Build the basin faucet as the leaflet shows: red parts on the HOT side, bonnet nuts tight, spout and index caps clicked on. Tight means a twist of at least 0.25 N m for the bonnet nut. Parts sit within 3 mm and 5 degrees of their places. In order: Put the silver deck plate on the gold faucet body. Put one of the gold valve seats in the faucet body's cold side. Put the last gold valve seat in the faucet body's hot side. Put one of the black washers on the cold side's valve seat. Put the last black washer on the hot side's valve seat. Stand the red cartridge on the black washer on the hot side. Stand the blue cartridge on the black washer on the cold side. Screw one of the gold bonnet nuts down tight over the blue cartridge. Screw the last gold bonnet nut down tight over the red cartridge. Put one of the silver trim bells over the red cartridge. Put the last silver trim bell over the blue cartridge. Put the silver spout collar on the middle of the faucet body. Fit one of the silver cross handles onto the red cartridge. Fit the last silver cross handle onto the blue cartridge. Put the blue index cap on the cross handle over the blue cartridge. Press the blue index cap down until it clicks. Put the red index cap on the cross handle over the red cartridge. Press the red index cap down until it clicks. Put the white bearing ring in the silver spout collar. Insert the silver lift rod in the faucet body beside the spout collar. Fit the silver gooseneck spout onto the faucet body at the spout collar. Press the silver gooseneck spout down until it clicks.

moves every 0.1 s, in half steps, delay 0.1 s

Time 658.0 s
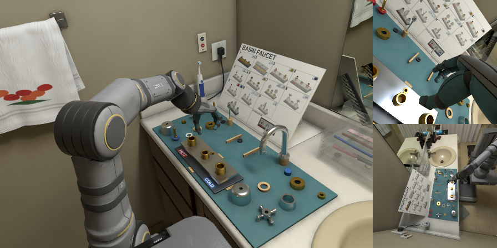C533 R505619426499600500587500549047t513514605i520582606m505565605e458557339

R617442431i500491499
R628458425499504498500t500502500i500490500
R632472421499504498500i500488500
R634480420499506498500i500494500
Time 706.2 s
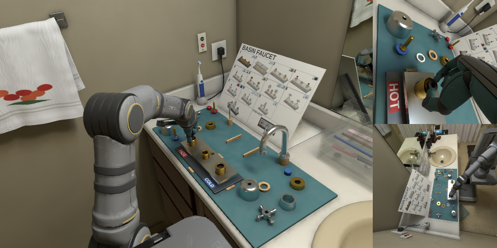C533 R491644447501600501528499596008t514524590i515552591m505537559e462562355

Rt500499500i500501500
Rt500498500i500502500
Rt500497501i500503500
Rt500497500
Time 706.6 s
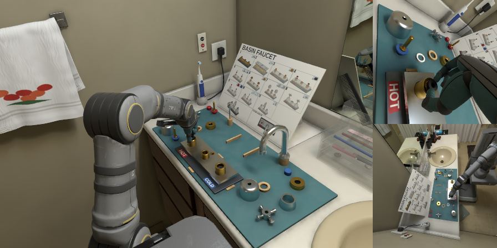C533 R491644447501600501528499596010t514523590i515553592m505537559e462562355

Rt500499500i500504500m500500501
Ri499503500m500500502
hold
Rm500500502
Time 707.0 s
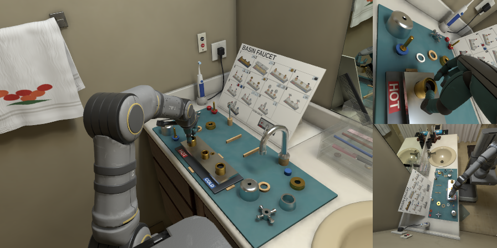C533 R491644447501600501528499596014t514521590i515557592m505537560e462562355

hold
hold
R500480500
R500464500
R500462500
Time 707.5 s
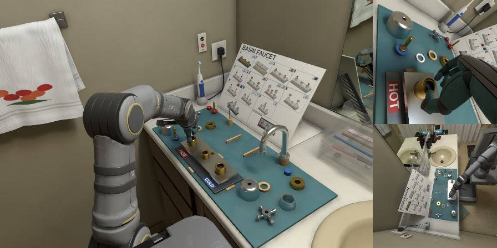C533 R491643447501600501528499596014t514521590i514558592m505537562e462561355

hold
hold
hold
hold
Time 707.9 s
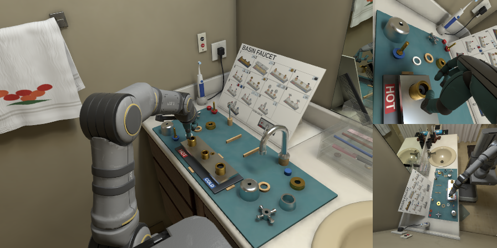C533 R491639447501600501528499596014t514521590i514558592m505537562e462561353

hold
Rt500499502i500501502m500500501
Rt500495507i500507508m499501510
Rt500484513i501519513m499511528
Rt501476512i504526510m499537540
Rt499475506m501549531
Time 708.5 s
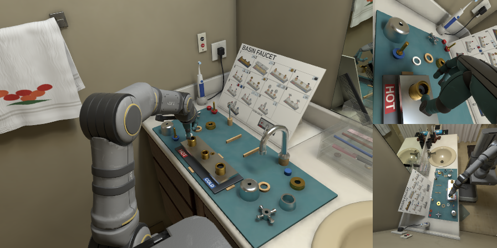C533 R491639447501600501528499596033t514511601i514572604m504541583e462561353

Ri504509500
Ri503504499m501523501
Rt499497499i502503499
hold
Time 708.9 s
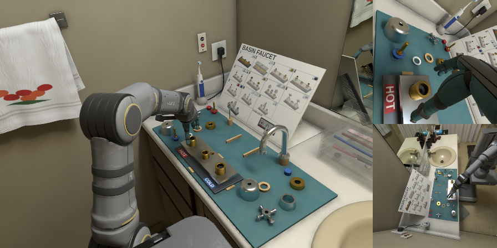C533 R491639447501600501528499596081t513491604i519588605m505587605e462561353

hold
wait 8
R507482517505502497500t500510501i500491501m500494500
R513468536511504494500t500516501i500485501m500488500
R526466570518506491500t500515501i500486501m500487501
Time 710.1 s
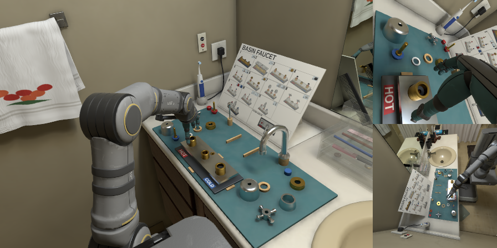C533 R491638448501600502529498596078t513495604i520584605m505586605e462561353

R536478598526510489500t500512500i500488500m500487500
R546494621533512485500t500513500i500488500m500488500
R549504630539516484500t500513500i500489500m500488500
R548508633542516482500t500512500i500488500m500488500
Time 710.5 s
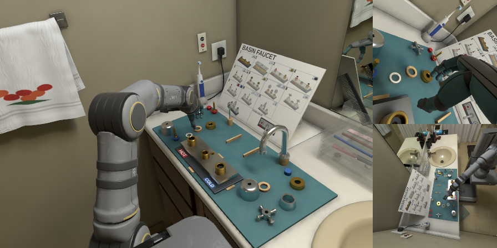C533 R497635463508599514533484593044t513512605i520567605m505570605e462564360

R548510633544518481500t500508500i500495500m500489500
R551510634544518481500t500503500i500495500m500495500
R549510635544516481500t500499500i500499500m500499500
R549508635544516481500t500502499i500497499m500499499
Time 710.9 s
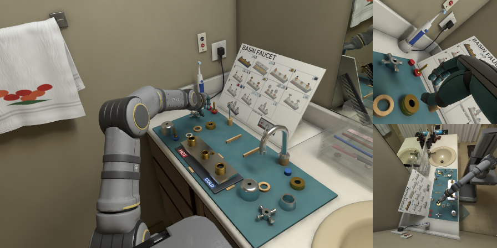C533 R506636486520591536540459582026t513520605i520558606m505559605e459578379

R547508631540514481500t500502500i500499500m500498500
R540508617533510485500t500502500i500498500
R527508597525506487500t500501500i500499500m500499500
R511508564m500499500
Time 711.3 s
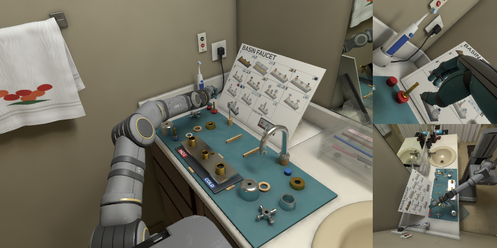C533 R514637503530582549541443571023t513522604i520556605m505557605e458595390

hold
R497504515i500501500
hold
hold
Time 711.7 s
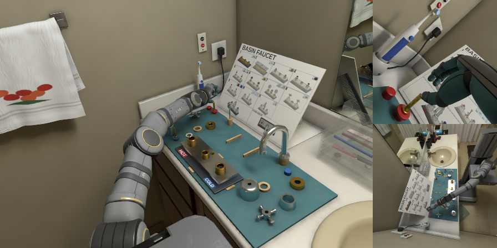C533 R514637509532579552540439568022t513523604i520556605m505557605e461608394

hold
R501512497505514497500
R501520497511528494500
R493528499515534490500
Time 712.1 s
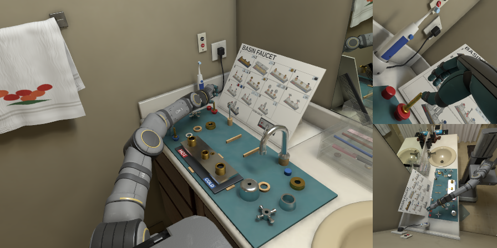C533 R515639509534578552542438566022t513523604i520557605m505557605e460609394

R486532503515526490500
R484538504
R489532501
hold
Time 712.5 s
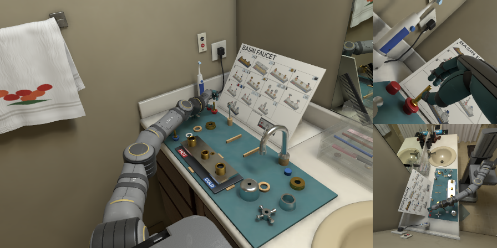C533 R514644509544573552547432556022t513523604i520557605m505557605e455622395

R499508498500502500500
hold
hold
hold
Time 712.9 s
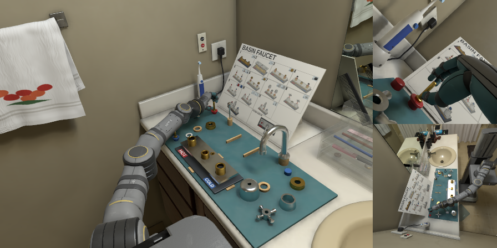C533 R514646509545573551548432555022t513523604i520557605m505557605e455625395

Rt500502500i500497500m500497500
Rt500504500i500496500m500495500
Ri500496500m500495500
Rt500504500i500496500m500495500
Rt500503500i500496500m500495500
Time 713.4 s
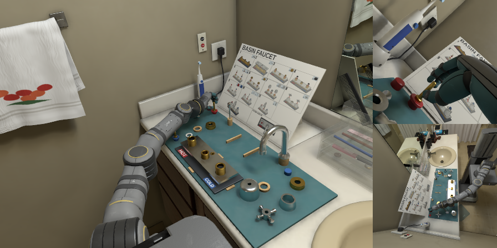C533 R514646509545573551548432555014t513526604i520553605m505552605e455625395

Rt500503500i500496500m500495500
Rt500504500i500495500m500495500
Rt499502500i500495500m500495500
R500500500t499499500i500495500m500494500
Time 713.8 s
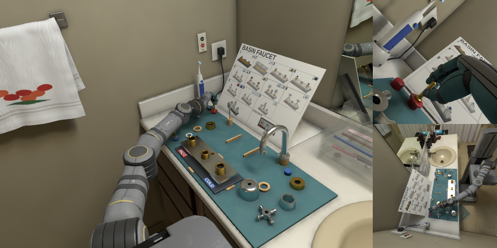C533 R514646509545573551548432555006t513529605i520548606m505547606e455625395

Ri500494500
Rt500505499i500498499m500498498
Rt501509498i499497498m500497497
R500494500i499498498
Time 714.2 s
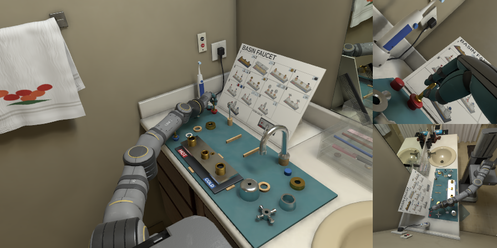C533 R514646509545573551548432555004t513528605i520545606m505544606e455625395

R498470496499502503500t501509498i499497498m500495498
R495442487497506504500i499498498
R485416463496514509500t500508498i500499499
R472408435491520514500
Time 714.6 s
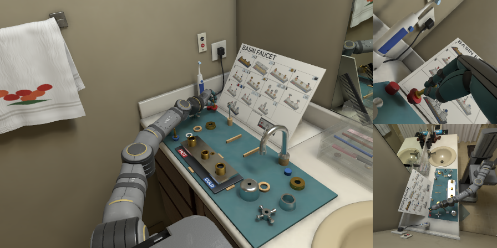C533 R514639507545574550551433555000t513531605i519541605m506544606e452619395

R460418408487524518500
R453438389484528522500
R448458376483530523500
R447470370483532523500
